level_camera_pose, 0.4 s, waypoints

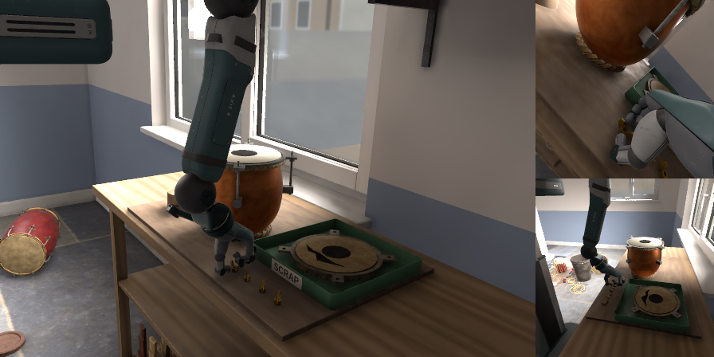R -52 483 877, 0 100 0, 71 0 71, 12, tips 17 28 106, 17 67 107, 6 44 75. Camera 1274, 1 30 96, 100 -4 0
R487621469500600500571500571012t500500500i500500500m500500500

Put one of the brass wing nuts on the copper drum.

R487621469500600500571500571005t500505500i500496500
